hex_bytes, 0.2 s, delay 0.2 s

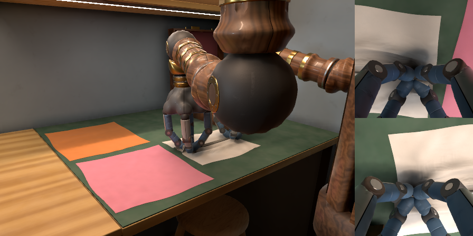R 191 308 878, -5 99 -11, -99 -3 13, 7, tips 0 -14 175, 11 0 173, 0 12 174, -12 1 174. L 46 308 767, 12 99 2, -11 4 -99, 8, tips 0 14 175, 12 0 174, 1 -13 175, -12 -1 174. Base. Camera 324, 1 28 96, 100 -3 0

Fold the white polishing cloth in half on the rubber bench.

8088047F2800800800FFF8008008008008008008008008008008008008077FA7F0800800800FFF8008008007E8802806809814804800800800800800800
